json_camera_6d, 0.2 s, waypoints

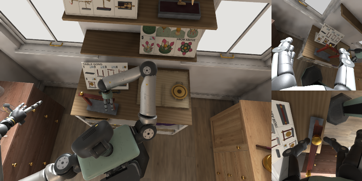R -205 59 1235, 0 39 92, 9 91 -39, 38, tips 0 -28 145, 23 102 129, 0 27 147, -23 103 129. L -673 95 1022, 20 -50 84, 90 -23 -36, 126, tips 0 76 145, 23 -74 147, 0 -74 147, -23 -74 147. Base. Camera 1479, 0 -39 -92
{"right": {"position": [-0.205, 0.059, 1.235], "rotation": [0.996, -0.085, 0.034, 0.092, 0.915, -0.393], "gripper": 0.038, "thumb": [0.000, -0.028, 0.145], "index": [0.023, 0.102, 0.129], "middle": [0.000, 0.027, 0.147], "ring": [-0.023, 0.103, 0.129]}, "left": {"position": [-0.673, 0.095, 1.022], "rotation": [-0.376, -0.833, -0.405, 0.905, -0.234, -0.356], "gripper": 0.126, "thumb": [0.000, 0.076, 0.145], "index": [0.023, -0.074, 0.147], "middle": [0.000, -0.074, 0.147], "ring": [-0.023, -0.074, 0.147]}, "base": [0.000, 0.000, 0.000]}

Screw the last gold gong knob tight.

{"right": {"position": [-0.206, 0.059, 1.235], "rotation": [0.846, -0.492, 0.206, 0.534, 0.779, -0.329], "gripper": 0.037, "thumb": [0.000, -0.028, 0.145], "index": [0.023, 0.102, 0.130], "middle": [0.000, 0.027, 0.147], "ring": [-0.023, 0.103, 0.129]}, "left": {"position": [-0.673, 0.095, 1.022], "rotation": [-0.375, -0.834, -0.405, 0.905, -0.235, -0.356], "gripper": 0.126, "thumb": [0.000, 0.076, 0.145], "index": [0.023, -0.074, 0.147], "middle": [0.000, -0.074, 0.147], "ring": [-0.023, -0.074, 0.147]}, "base": [0.000, 0.000, 0.000]}
